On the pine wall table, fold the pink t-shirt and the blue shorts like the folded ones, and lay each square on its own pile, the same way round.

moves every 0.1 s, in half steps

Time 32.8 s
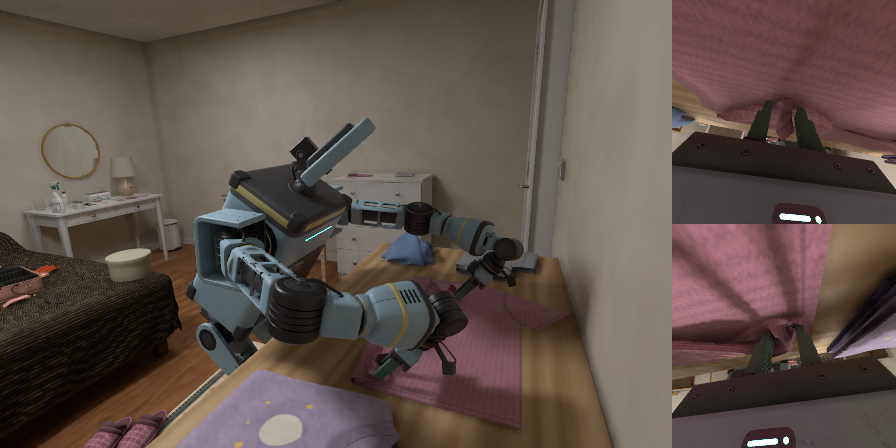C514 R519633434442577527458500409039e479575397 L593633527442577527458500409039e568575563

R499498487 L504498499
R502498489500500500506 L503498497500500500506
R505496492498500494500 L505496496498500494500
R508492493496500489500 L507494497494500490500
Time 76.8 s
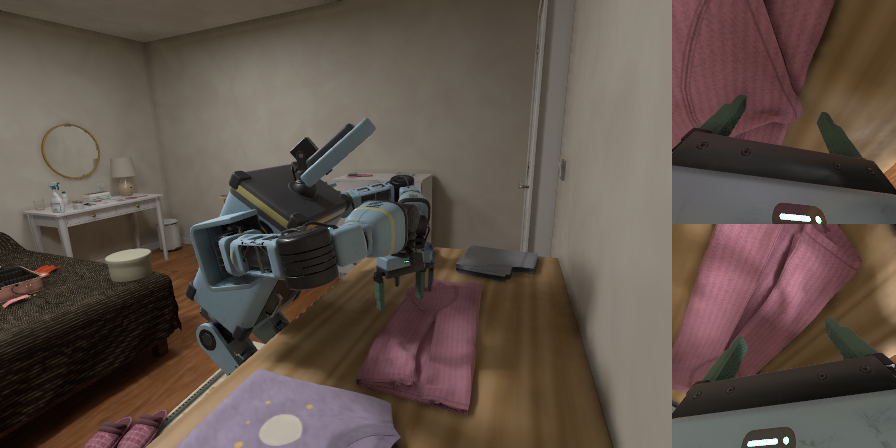C514 R535605461500600500412500452109e485553402 L559630540498600501409498541100e563557615

R497500525500486500500e510492509 L508472493500478500500
R496502527500486500492 L516468485500470500500
R494502530500484500500 L526464477499466498500
R494502534500484500493 L533462470501466497500e506474472
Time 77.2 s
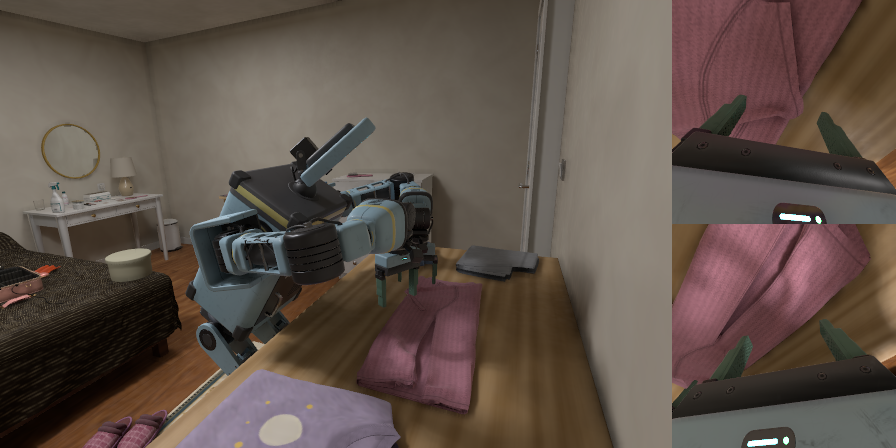C514 R534605467500600500418500442095e488552405 L562623538498600500402498522100e563554613

R493502537500484500500 L540460463502464499500e508470465
R492502541500484500492 L544462458500462500500
R493502543502484499500 L547464454499462498500
R494502545502482499493 L548466452499464498500
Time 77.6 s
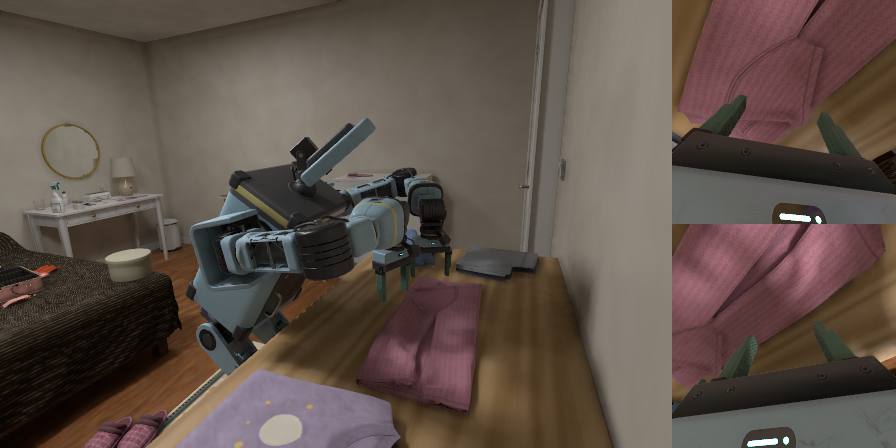C514 R532605476500600500426500433080e492552409 L571615529499600500400499494100e565549605

R495502543500482500500 L545470450499462498500
R499504541500484500495 L542476452499462498500e506482448
R503504542500486500500 L536484454499462498500
R505502541500486500497 L530490456499464498500
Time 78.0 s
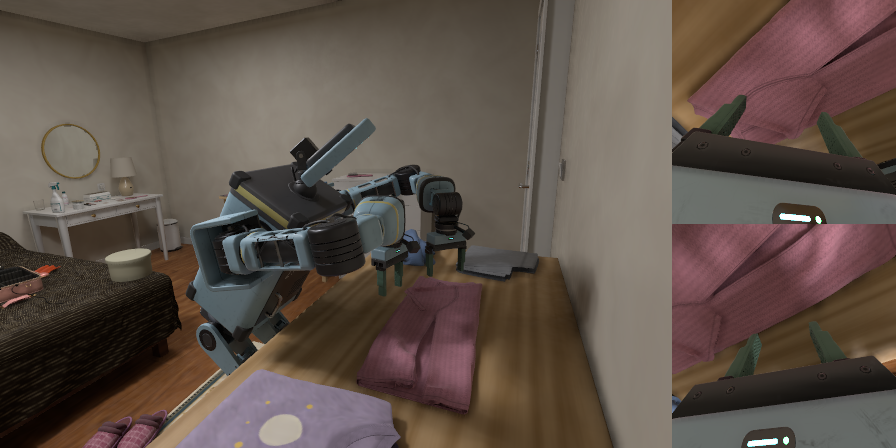C514 R532606485500600500435500424068e498552415 L580610518500600500406500466100e566545594

R504500539500486500500 L527492458499464498500
R505502536500488500496e519494527 L524494457500464500500
R507502536500488500500 L519494454500466500500
R507502536502488499500 L517496455500468500500
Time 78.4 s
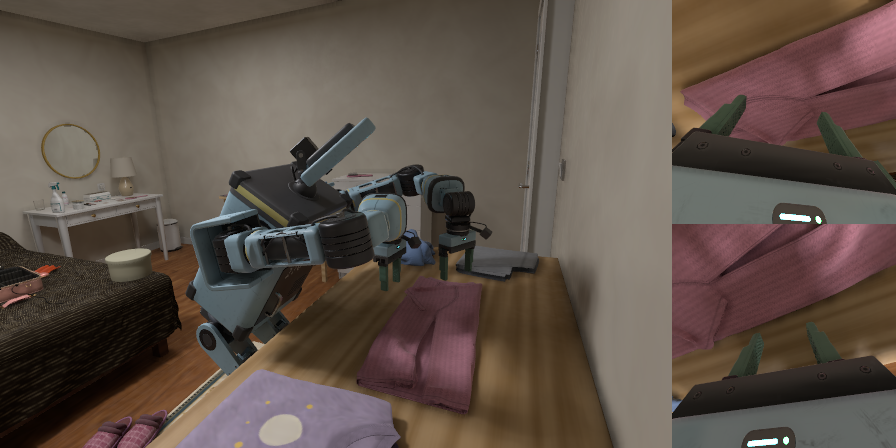C514 R533606493500600500443500418061e503551422 L585608509500600500418500443100e567545583

R507502536502490499500 L515496456499468498500
R507502536500490500495 L515496456499468498500
R508502533500490500500 L513496456499470498500
R510502531500490500500 L510498458498474501500e494496455
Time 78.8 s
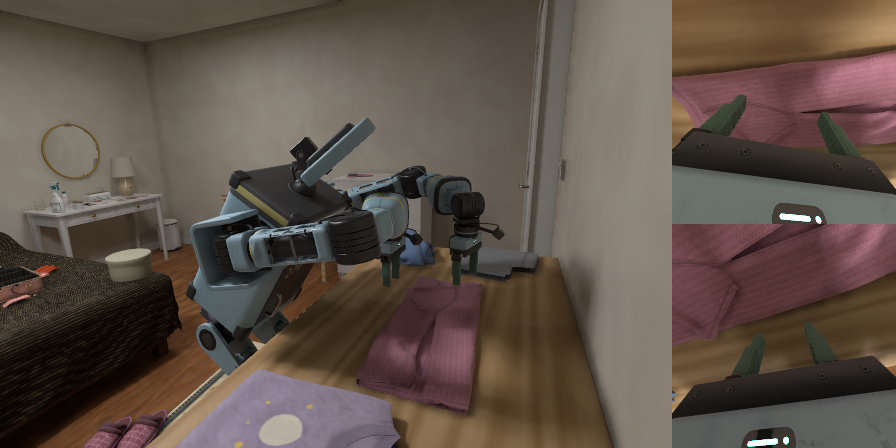C514 R535607501500600500449500414056e506552429 L588607499500600500434500425100e567545573

R509502529500492500500 L508498459498476501500
R508502527500492500496 L507498463499476498500
R507500525500494500500 L506498466500478500500
R507500523500494500500 L505500468500480500500
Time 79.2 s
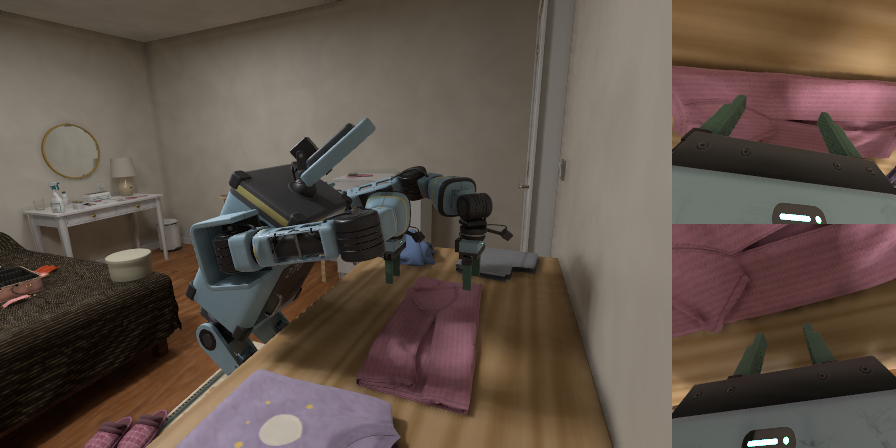C514 R537607507500600500454500411052e509553434 L590607491500600500448500414100e565545564

R507500519499494498500 L504500471499482498500
R506502517501494497500 L503500475499486498500
L501500487500492500500
R503500503 L500500496
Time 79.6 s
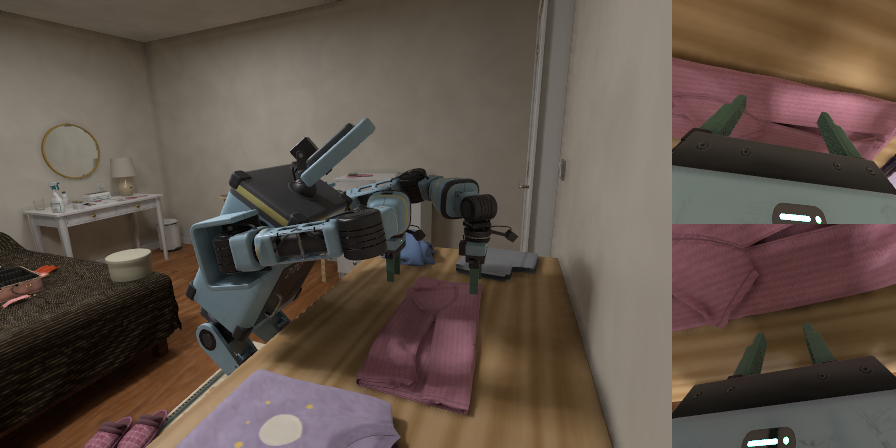C514 R538607510500600500458500409052e511553437 L590607486500600500458500409100e564546558

hold
hold
hold
B500503500
B500507500
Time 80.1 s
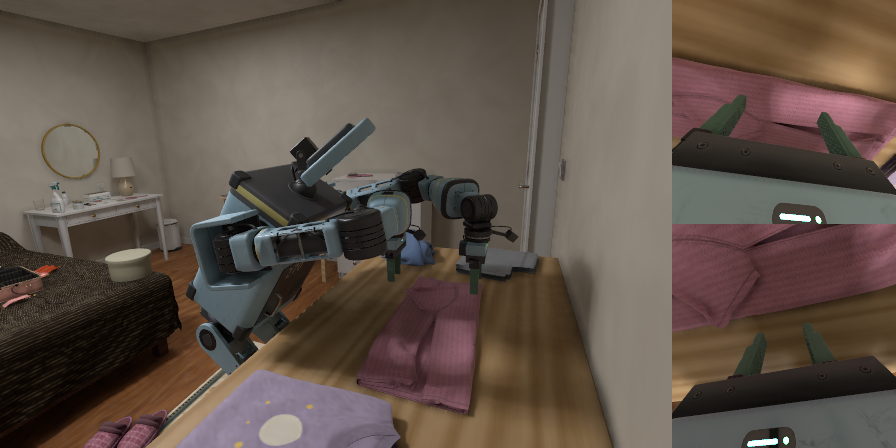C514 R538607510501600500458501409052e511553438 L590607486500600500458500409100e564546559

B500512500
B500517499
B500522499
B500526499
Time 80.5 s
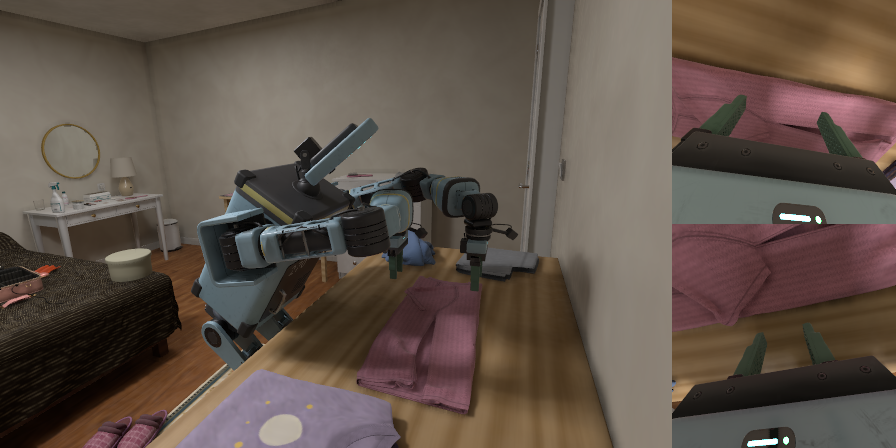C514 R541607516501600500457501410052e514553444 L593607492500600500457500410100e567546564

B499530499
B499533499
B500535499
B500536499
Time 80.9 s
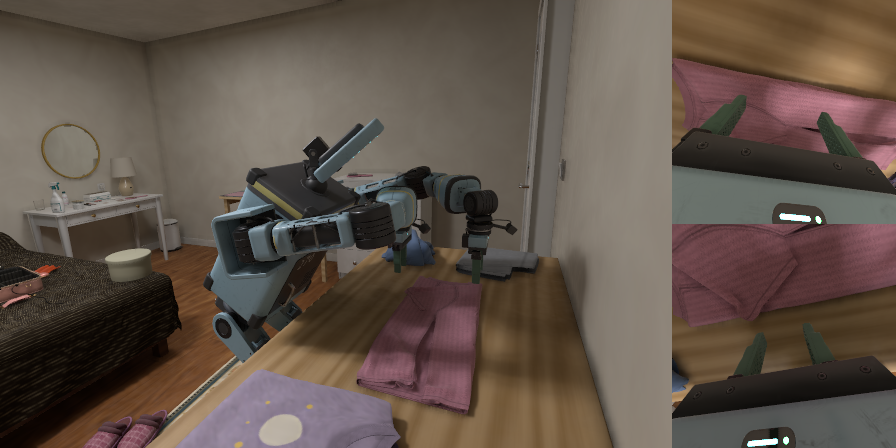C514 R547607529501600500457501410052e519553456 L599607504500600500457500410100e573546577

B500537499
B500537499
R498500501 B500536499
B499535499
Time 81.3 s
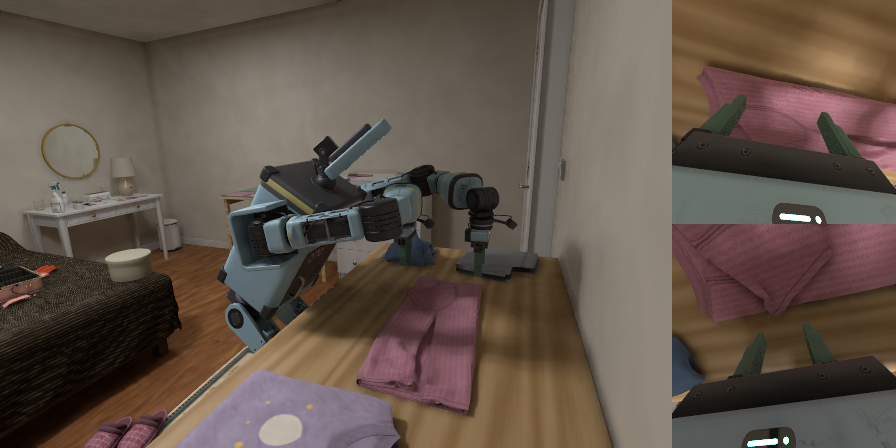C514 R553607543501600500457500410052e525553470 L605607518500600500457500410100e580546591

B499533499
B500530499
B500526499
B500523499
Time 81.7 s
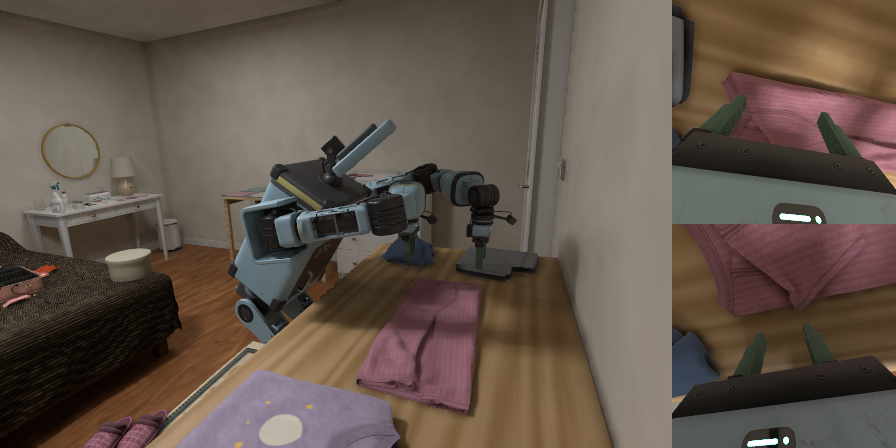C514 R559607555501600500457500410052e530553482 L611607530500600500457500410100e585546603

B500519499
B500514500
B500508500
B500503500
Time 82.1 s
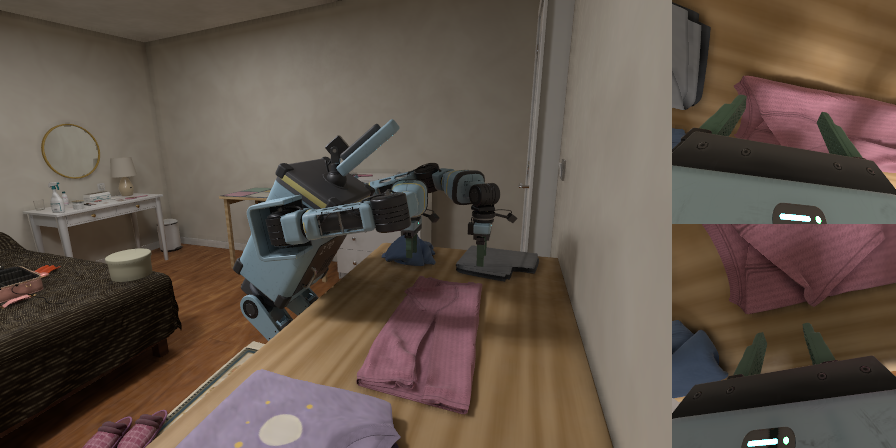C514 R562607561501600500456500410052e533553488 L613607536500600500457500410100e588546608

hold
hold
hold
hold
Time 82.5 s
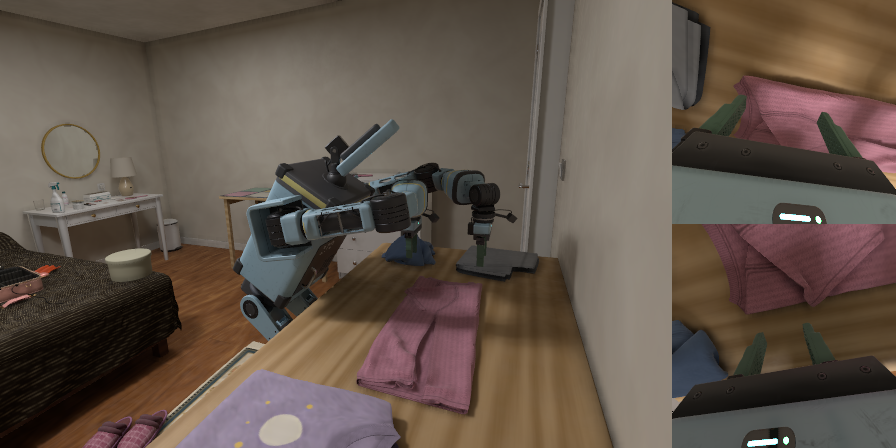C514 R561607560501600500456500410052e533553488 L613607535500600500456500410100e588546608

R509512501499500496500 L496510500
R517524500497500493500 L489522500500500500503
R522532502495500491500 L487532501
R524536501494498490500 L485536499500500500503
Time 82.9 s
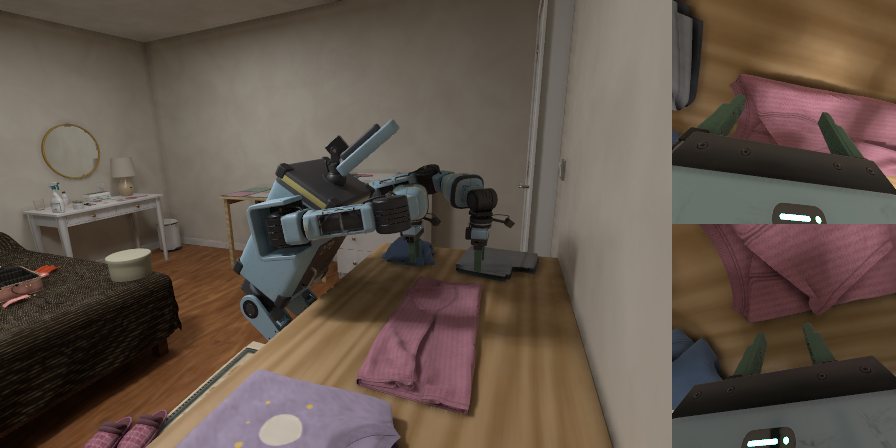C514 R565612561506600497457500410052e534554489 L611612535500600500457500410106e588548609

R527540503493498488500 L483542500
R528544500492500486500 L483544500500498500503
R526546501494500483500 L485548501
R523546500494498483500 L487548501e502512499
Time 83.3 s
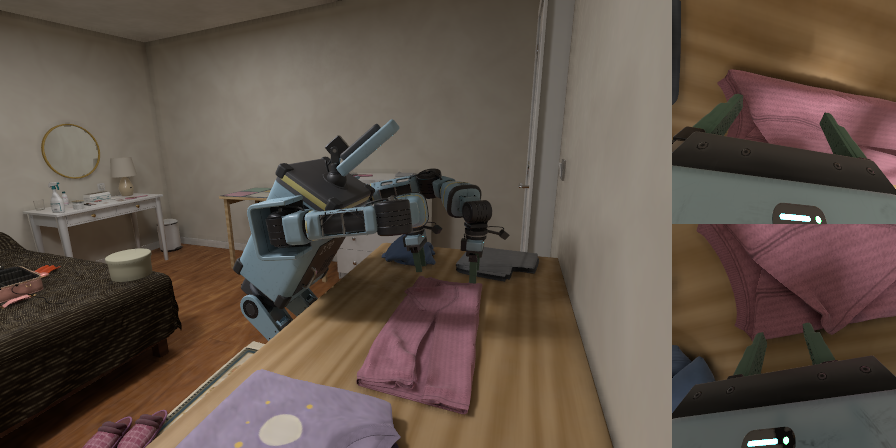C514 R571622561517598492457500410052e536557492 L608622536500600500457500410109e590552609

R516546498492498486500 L490546502
R510544498494500490500 L494544500
R507540497498500494500 L496544501
R507534497 L496540501
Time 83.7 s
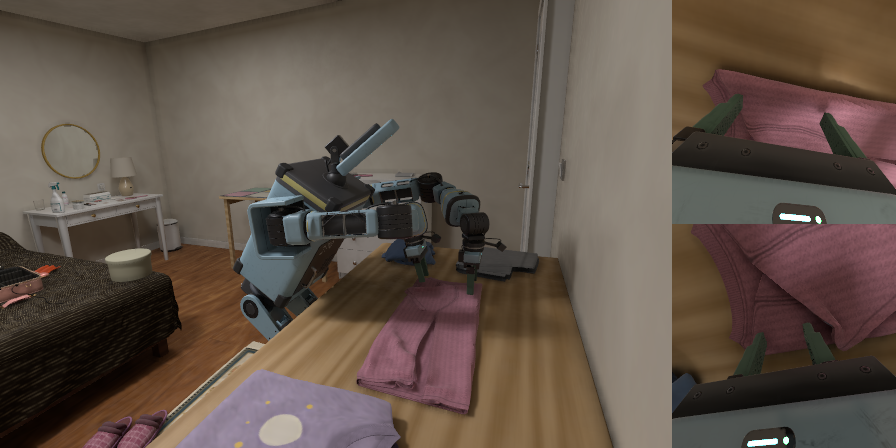C514 R573631560523597489458500409052e537561495 L606631536500600500458500409109e590556609

R505532496 L497534499
R502528499 L498530501
R502522499 L498524501
R500516500500500500497 L500520500
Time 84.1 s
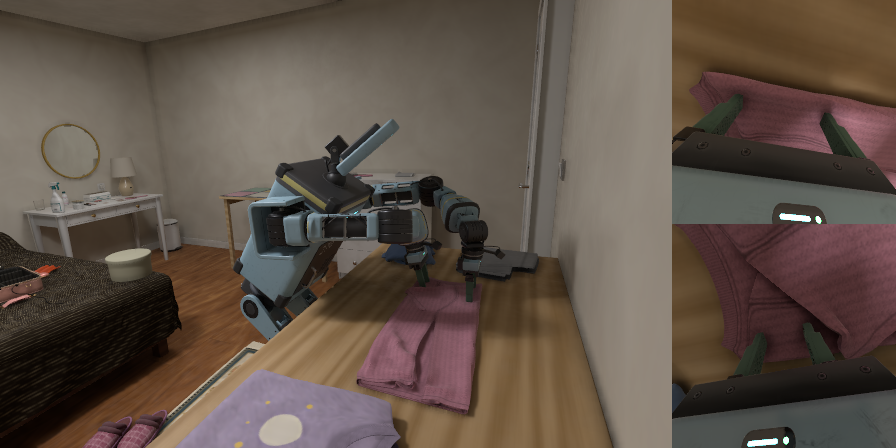C514 R574637560523597489457500409051e537564495 L606637536500600500458500409109e591559608

R500510500 L500512500
L501508502500500500500
hold
hold
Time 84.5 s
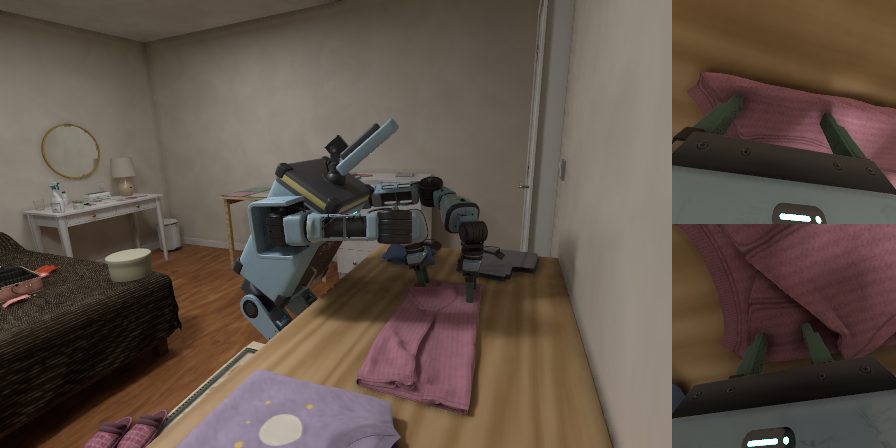C514 R574637560523597489457500409049e537565495 L606637536500600499457499409108e591560609

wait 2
R498506501
R496504501 L503506501
R494504502 L506504498
R491504504 L507504497
R489504504 L509504496
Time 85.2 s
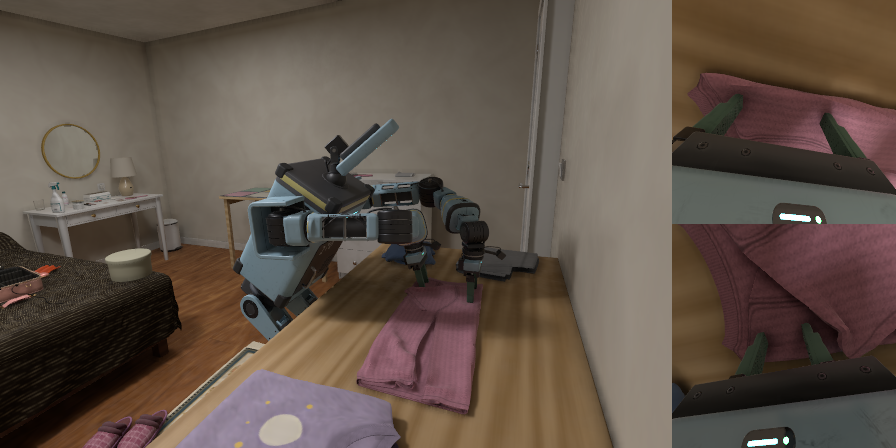C514 R573637560523597489457500409049e537565495 L607637535500600499457499410109e591560608

R488504507 L514504497
R486504508 L516504496
R484504508 L517504494
R482504509 L519504493
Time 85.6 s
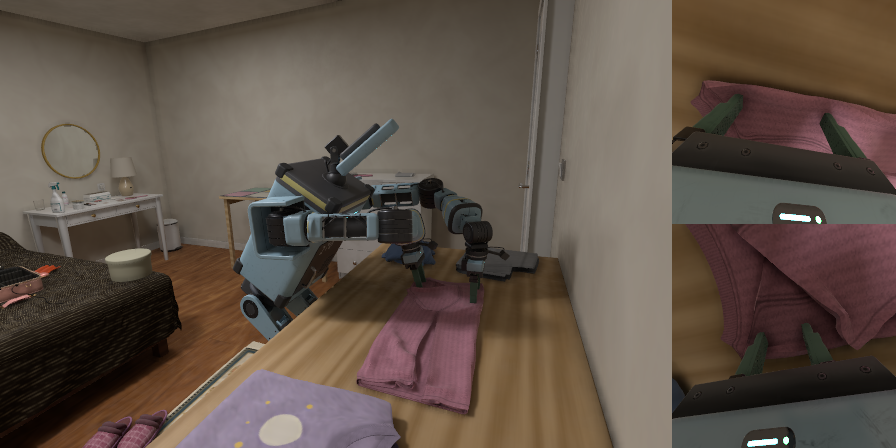C514 R571637562524596489457500410049e537565495 L609637534499600499457499410109e590561607

R480504510 L519504493
R480504510 L519504495
R480504510 L519504495
R480504510 L519504493
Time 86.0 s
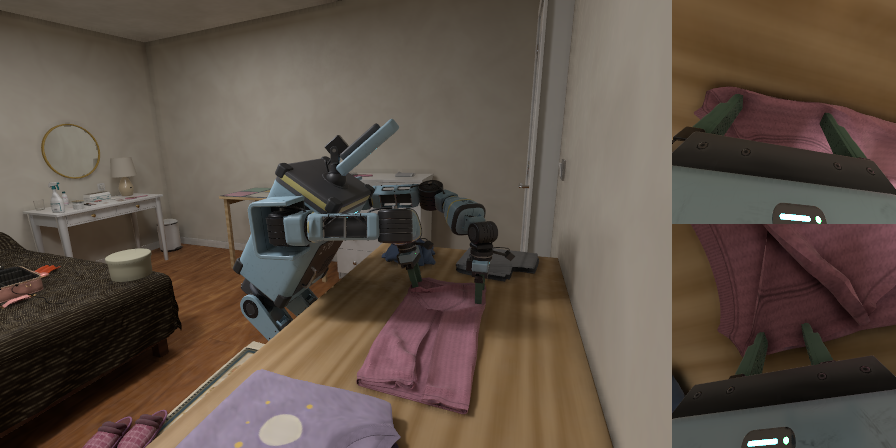C514 R568637563524596489457500410048e537564496 L613637533499600499457499410109e589563604

R480504510 L519504493
R482504509 L517504494e494500483
R486504508e501494502 L513504495
R489504504e501498502
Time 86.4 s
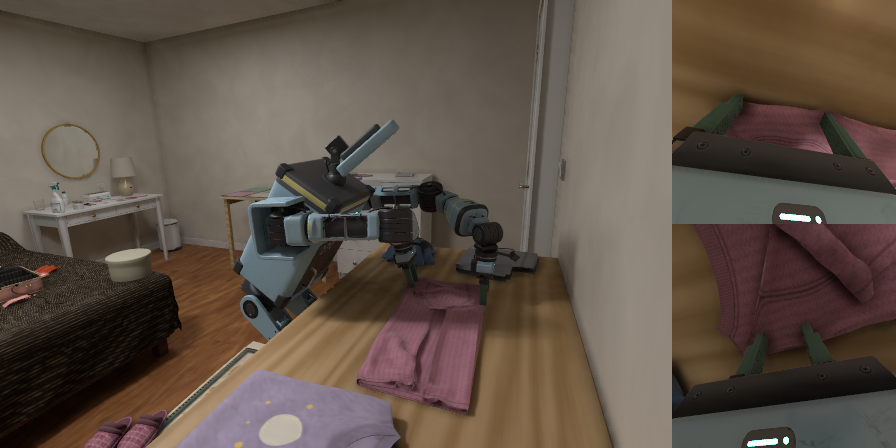C514 R565637564524596489457500409048e538564497 L616638531499600499457499410109e588563601

Re500500500
hold
hold
hold
hold
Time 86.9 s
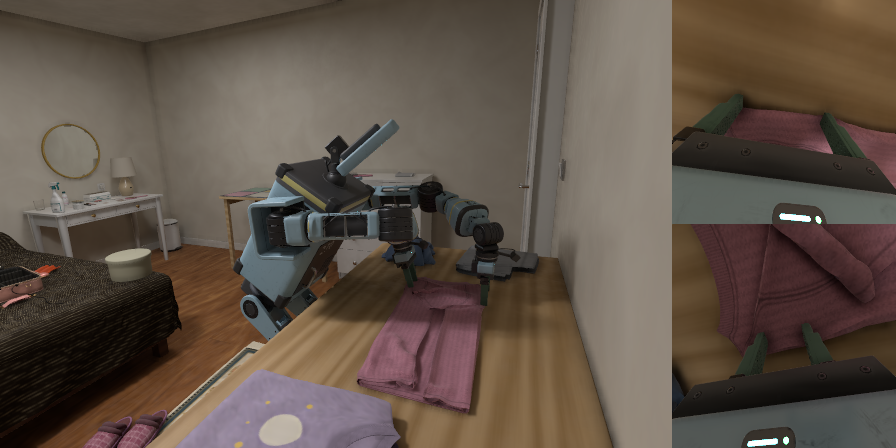C514 R564637565524597489457500409049e538564497 L616638531500600500458500409109e588564601

R498498501 L502494499
R498492501 L502488499
R498486501 L500484500
R500482500 L497482499
